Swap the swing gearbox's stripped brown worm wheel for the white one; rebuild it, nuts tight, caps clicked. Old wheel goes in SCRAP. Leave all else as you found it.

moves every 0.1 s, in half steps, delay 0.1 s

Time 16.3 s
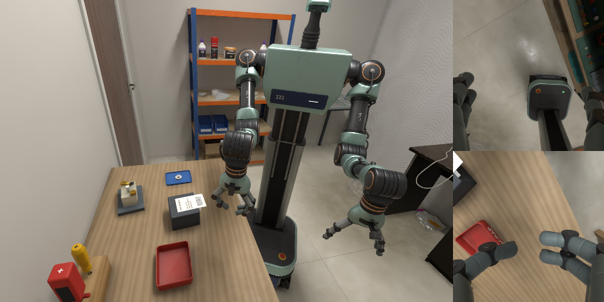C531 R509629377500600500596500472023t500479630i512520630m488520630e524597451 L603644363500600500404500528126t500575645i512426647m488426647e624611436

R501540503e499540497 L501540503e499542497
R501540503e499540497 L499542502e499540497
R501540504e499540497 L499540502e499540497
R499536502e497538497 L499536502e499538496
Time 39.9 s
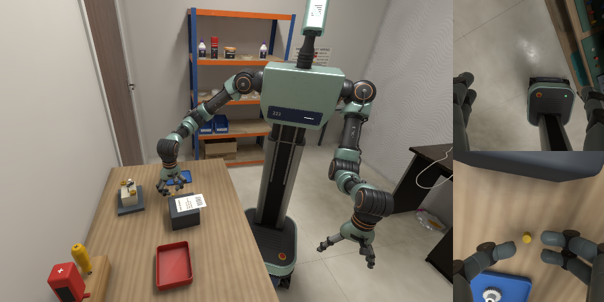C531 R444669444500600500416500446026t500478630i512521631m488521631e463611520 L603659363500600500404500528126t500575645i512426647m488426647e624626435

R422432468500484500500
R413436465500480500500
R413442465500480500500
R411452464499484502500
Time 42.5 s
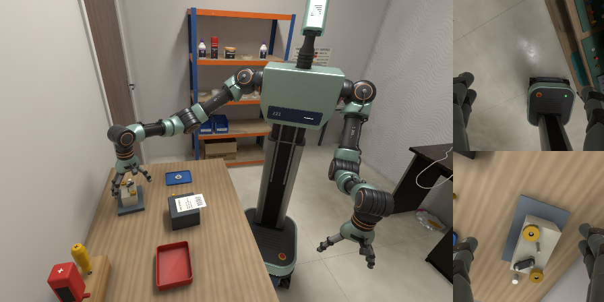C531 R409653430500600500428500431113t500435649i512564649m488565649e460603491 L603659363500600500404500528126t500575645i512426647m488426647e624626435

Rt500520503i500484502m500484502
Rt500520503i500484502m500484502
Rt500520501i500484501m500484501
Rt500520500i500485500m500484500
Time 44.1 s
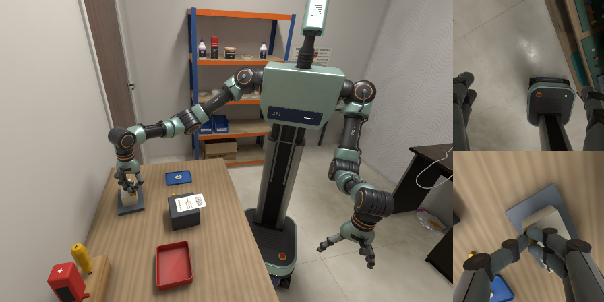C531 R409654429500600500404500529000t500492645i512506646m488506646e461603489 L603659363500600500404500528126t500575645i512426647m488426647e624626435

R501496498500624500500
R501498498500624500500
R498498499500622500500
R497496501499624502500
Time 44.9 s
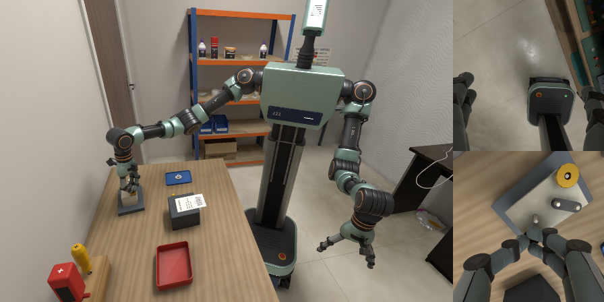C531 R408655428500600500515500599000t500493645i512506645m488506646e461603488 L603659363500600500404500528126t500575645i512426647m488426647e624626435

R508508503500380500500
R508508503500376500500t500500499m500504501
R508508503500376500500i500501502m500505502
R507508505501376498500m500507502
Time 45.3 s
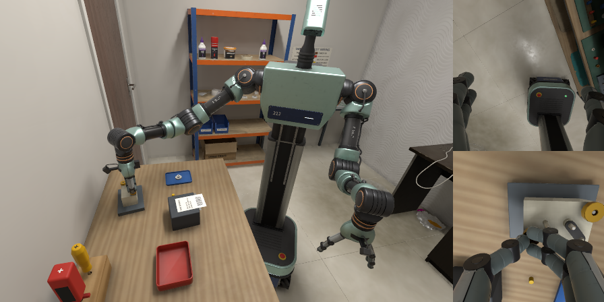C531 R409655428499600500437500578000t500493645i512506645m488504645e461604489 L603659363500600500404500528126t500575645i512426647m488426647e624626435

R506508506501376498500m500508503
R506508506501378498500i500501502m500508503
R504510508500380500500
R504510508500380500500
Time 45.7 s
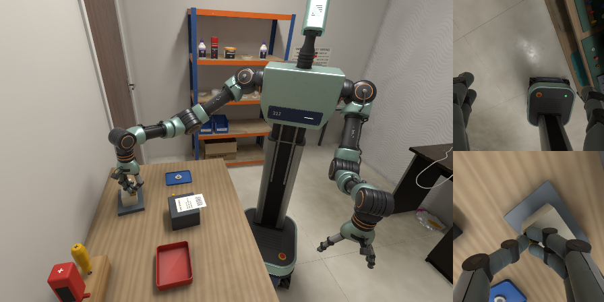C531 R409655429500600500400500502000t500493644i512506646m488508646e461604490 L603659363500600500404500528126t500575645i512426647m488426647e624626435

R502510507503382499500
R500510506503382499500t500500501i500501500m500497500
R500510506503380499500i500501499m500495500
R500510506501382498500i500502499m500494499
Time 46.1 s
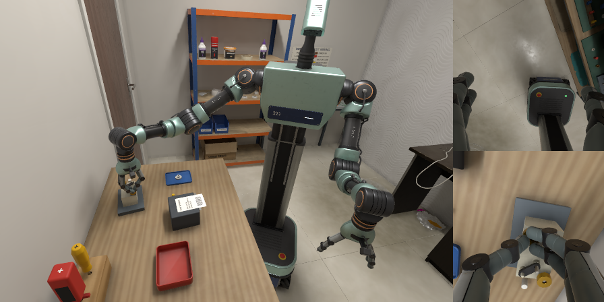C531 R409655430500600500432499426000t500492645i512506645m488506645e460604491 L603659363500600500404500528126t500575645i512426647m488426647e624626435

R500508506501382498500m500496500
R498508506500382500500t500502499m500499500
R494508504500380500500t500503499i500500501m500503502
R493508502500378500500
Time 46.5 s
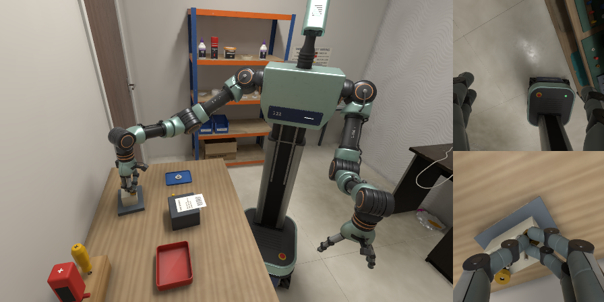C531 R409655430500600500510500400000t500492645i512507645m488503645e460603490 L603659363500600500404500528126t500575645i512426647m488426647e624626435

R494508500500380500500
R494508500499382502500t500501499i500498501m500506501
R494508498499380502500m500508501
R497508497500380500500i500497501m500508501
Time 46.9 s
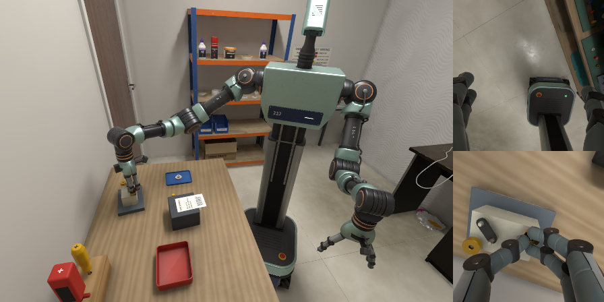C531 R408655430500600499581499441000t500492645i512506645m488504645e460603489 L603659363500600500404500528126t500575645i512426647m488426647e624626435

R499502497502380501500t500502499m500509501
R499492496499384502500i500499502m500507503
R501490498499448502500t500502500i500501502m500503503
R501492504500538500500t500500501i500502499m500494499
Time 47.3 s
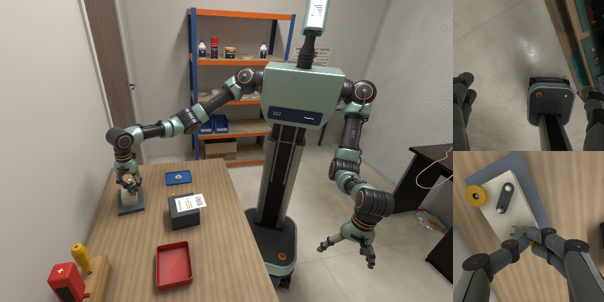C531 R407655429500600500598500518000t500493644i512505646m488513647e460602488 L603659363500600500404500528126t500575645i512426647m488426647e624626435

R504494508500598500500
R506494508500614500500t500499500i500501499m500494498
R506496506500616500500
R504496506500620500500
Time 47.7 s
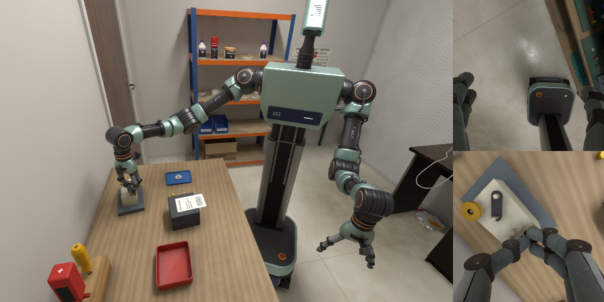C531 R407654430500600500588500453000t500493645i512506645m488507645e460603490 L603659363500600500404500528126t500575645i512426647m488426647e624626435

R505498504500618500500
R507498505500618500500
R509498505500618500500
R508496503500616500500
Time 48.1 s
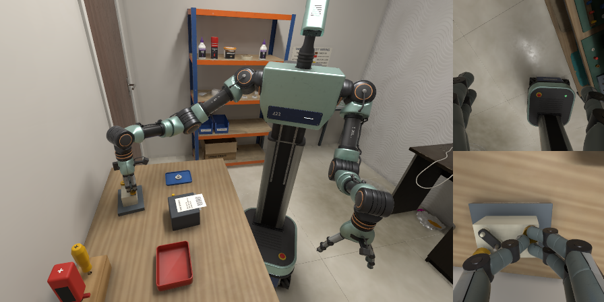C531 R408654430500600500522500403000t500493645i512506646m488506645e460603491 L603659363500600500404500528126t500575645i512426647m488426647e624626435

R506496500500616500500
R507498498500616500500
R506498500500606500500
R506496500500566500500
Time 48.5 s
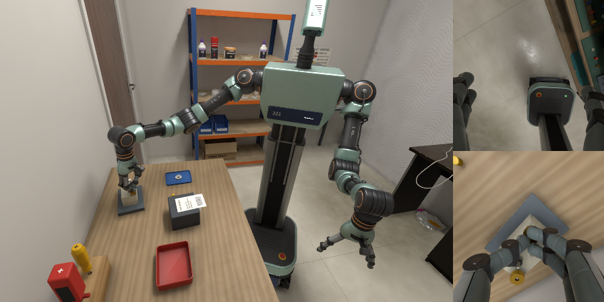C531 R409654430500600500442500418000t500493645i512506646m488506645e460603491 L603659363500600500404500528126t500575645i512426647m488426647e624626435

R504496501500524500500
hold
hold
R504498501500546500500
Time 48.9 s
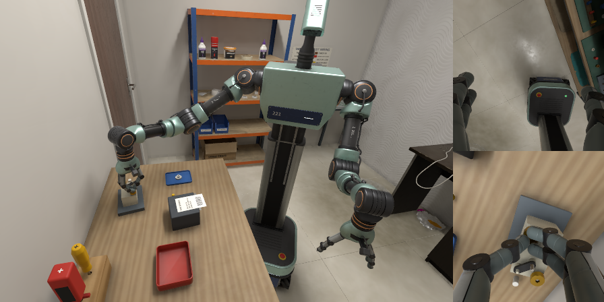C531 R409654430500600500428501431000t500493645i512506646m488506645e460603491 L603659363500600500404500528126t500575645i512426647m488426647e624626435

R504498499500594500500
R505496498499616502500
R503496497499616502500
R503496497500616500500
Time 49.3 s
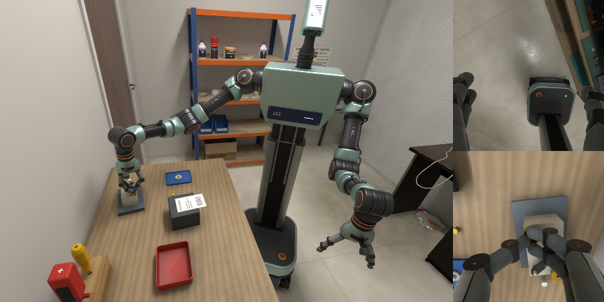C531 R409654429500600500401500488000t500493645i512506646m488506645e460604490 L603659363500600500404500528126t500575645i512426647m488426647e624626435

R501496496500618500500
R501498498500618500500
R501498498500622500500
R500498500500624500500
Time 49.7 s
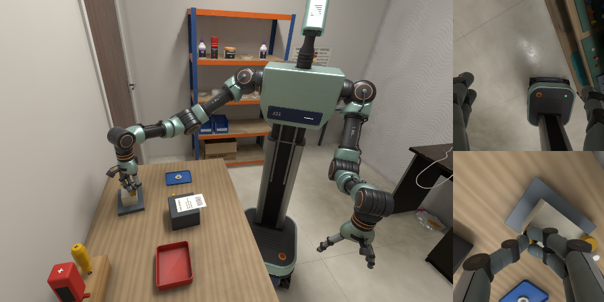C531 R409654429500600500426500567000t500493645i512506646m488506645e461603489 L603659363500600500404500528126t500575645i512426647m488426647e624626435

R498496499500622500500
R498498499499622502500
R497498501499622502500
R501506503500556500500
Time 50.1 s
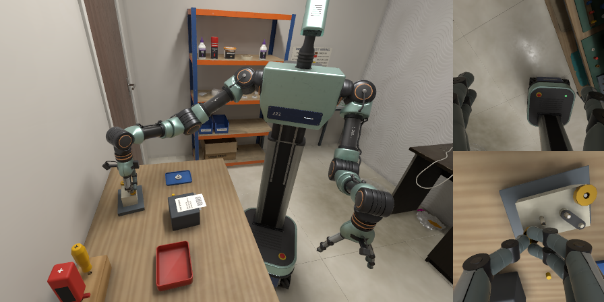C531 R408654428500600500505500600000t500493645i512506646m488506645e461603488 L603659363500600500404500528126t500575645i512426647m488426647e624626435

R504510501500460500500
R508512501500400500500
R508510503500380500500
R508508503500374500500m500502501
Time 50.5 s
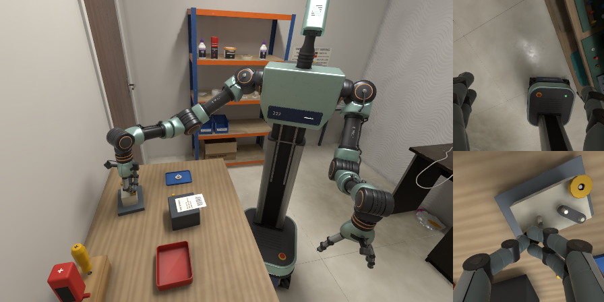C531 R408655428500600500476500597000t500492645i512506645m488505645e461603488 L603659363500600500404500528126t500575645i512426647m488426647e624626435

R508508503500374500500i500500501m500503502
R507508505501376498500t500501500i500501502m500505503
R506508506501378498500m500506503
R506508506501380498500i500501502m500507504
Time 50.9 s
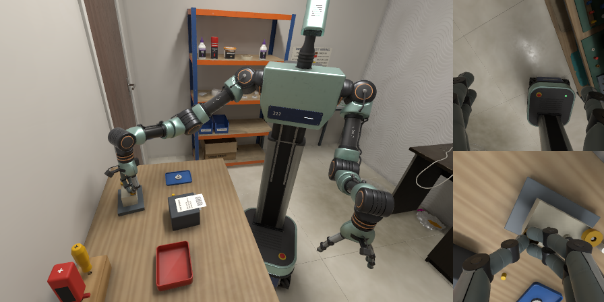C531 R409655429500600500410500543000t500492645i512506645m488505645e461604489 L603659363500600500404500528126t500575645i512426647m488426647e624626435

R504510508500382500500
R504510508500380500500
R501510509502378501500
R499510508503382499500i500500499m500502499
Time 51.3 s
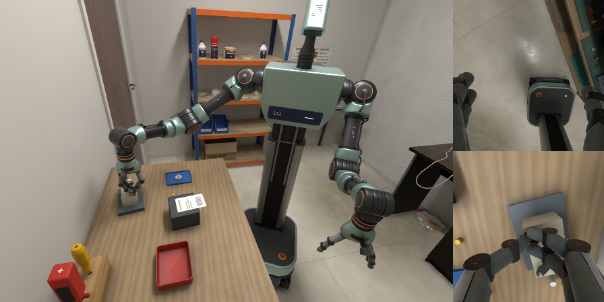C531 R410655429499600499408499460000t500493645i512506646m488505646e460604491 L603659363500600500404500528126t500575645i512426647m488426647e624626435

R498510506503382499500
R498510506501382498500i500501499m500503499
R498508506500380500500t500500499m500504500
R496508505500380500500m500504501
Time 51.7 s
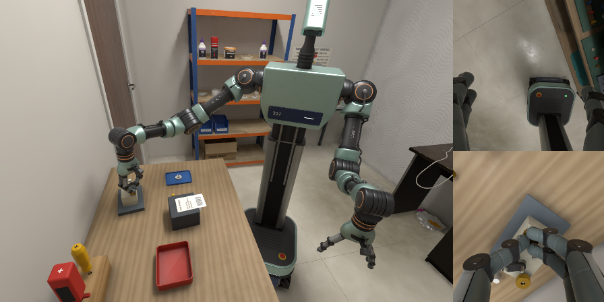C531 R409655430500600500468500405000t500493645i512506644m488506644e460604491 L603659363500600500404500528126t500575645i512426647m488426647e624626435

R497508503502380501500i500501502m500503503
R495506502502380501500
R496506501500380500500t500500501i500499502m500497501
R496508501500380500500t500501502i500498502m500497502
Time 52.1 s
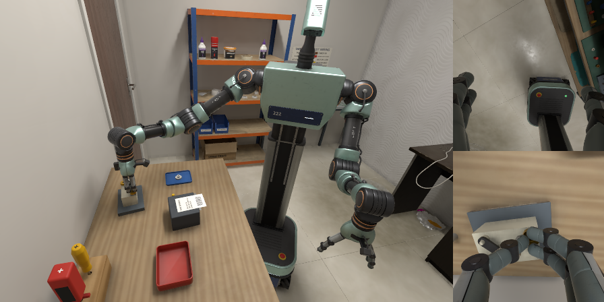C531 R408655430500600500549500413000t500492644i512506645m488506645e460603490 L603659363500600500404500528126t500575645i512426647m488426647e624626435

R496508499500380500500t500502502
R496508499501382503500t500503501i500499502m500500502
R496504499499380502500t500504499i500500501m500502501
R499496497500384500500t500504496i500501499m500504499
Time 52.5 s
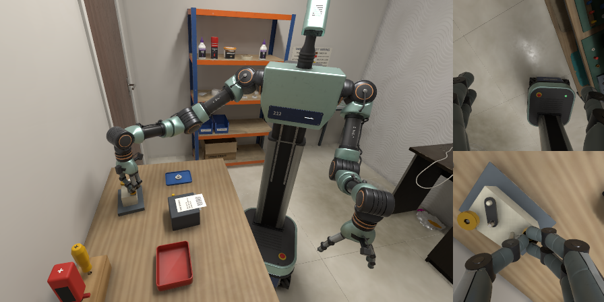C531 R408654430500600500598500481000t500492647i512505647m488504647e460603489 L603659363500600500404500528126t500575645i512426647m488426647e624626435

R498494499500448500500t500500497i500501498
R501494503500538500500t500499496i500502498m500502498
R504492508499598502500t500498499i500501499m500500499
R506492508500616500500t500499501m500499500
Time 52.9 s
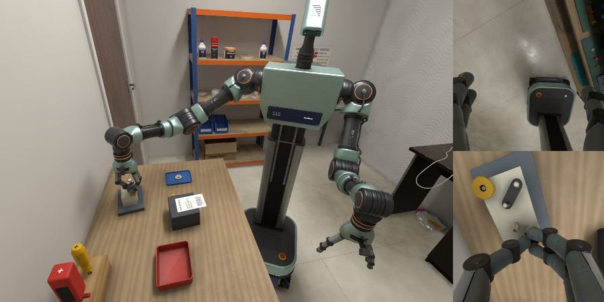C531 R407654429501600500600499492000t500493643i512507645m488507645e460602489 L602659363500600500404500528126t500575645i512426647m488426647e624626435

R506496508500616500500t500500502i500499501
R504498506500620500500
R505498504500618500500
R508498503500616500500
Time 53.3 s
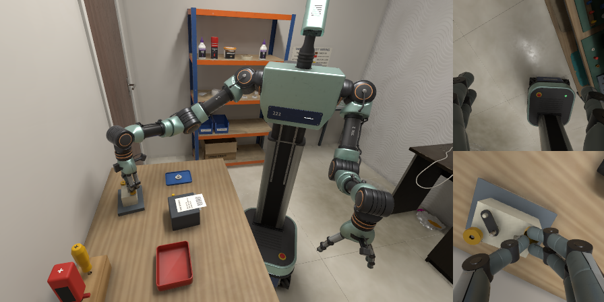C531 R407654430500600500561500420000t500492645i512506646m488506645e460603491 L603659363500600500404500528126t500575645i512426647m488426647e624626435

R509496503500618500500
R508496503500616500500
R506496502500618500500
R506498500500618500500
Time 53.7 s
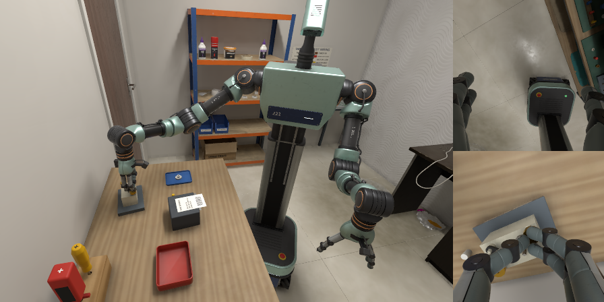C531 R408654431500600500481500402000t500493645i512506646m488506645e460603491 L603659363500600500404500528126t500575645i512426647m488426647e624626435

R507498498498608499500
R506498500498566499500
R504496501500526500500
hold
